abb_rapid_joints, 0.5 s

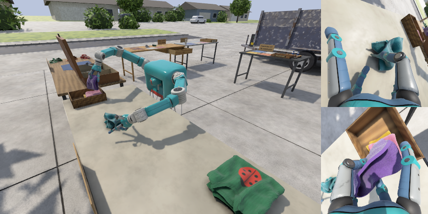R joints 118 63 -98 83 -77 67 32, 621 -255 197, 44 6 -90, -88 -19 -44, 6, tips 0 -27 123, 75 0 122, 0 -8 121, -76 0 122. L joints 75 68 -74 58 -28 56 -77, 652 355 61, 41 -72 -56, 28 -48 83, 40, tips 0 27 124, 92 0 112, 0 -26 123, -90 0 114. Torso joints 298. Base. Camera 892 1174 640, -50 -72 -49, -82 58 -1
T_ROB_R: MoveAbsJ [118.1,62.8,-98.3,83.0,-77.0,66.9,31.6], vmax, fine, tool0;
T_ROB_R: g_MoveTo 6.0;
T_ROB_R: Set_thumb [0.0,-27.1,123.1];
T_ROB_R: Set_index [75.1,0.0,122.2];
T_ROB_R: Set_middle [0.0,-7.7,121.3];
T_ROB_R: Set_ring [-75.5,0.0,121.9];
T_ROB_L: MoveAbsJ [75.0,67.9,-74.4,58.0,-28.3,55.8,-76.8], vmax, fine, tool0;
T_ROB_L: g_MoveTo 39.7;
T_ROB_L: Set_thumb [0.0,26.8,123.6];
T_ROB_L: Set_index [92.0,0.0,112.2];
T_ROB_L: Set_middle [0.0,-26.3,123.2];
T_ROB_L: Set_ring [-90.0,0.0,113.8];
Set_torso [298.0];
Set_base [0.0,0.0,0.0];

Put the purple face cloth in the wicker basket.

T_ROB_R: MoveAbsJ [111.7,56.5,-99.5,69.4,-85.6,55.5,37.8], vmax, fine, tool0;
T_ROB_R: g_MoveTo 0.0;
T_ROB_R: Set_thumb [0.0,-9.0,114.9];
T_ROB_R: Set_index [75.0,0.0,122.3];
T_ROB_R: Set_middle [0.0,-26.8,106.0];
T_ROB_R: Set_ring [-75.5,0.0,122.0];
T_ROB_L: g_MoveTo 39.8;
T_ROB_L: Set_thumb [0.0,26.9,123.6];
T_ROB_L: Set_index [95.9,0.0,108.3];
T_ROB_L: Set_middle [0.0,-26.4,123.1];
T_ROB_L: Set_ring [-94.3,0.0,109.9];
Set_base [-0.2,0.0,0.0];
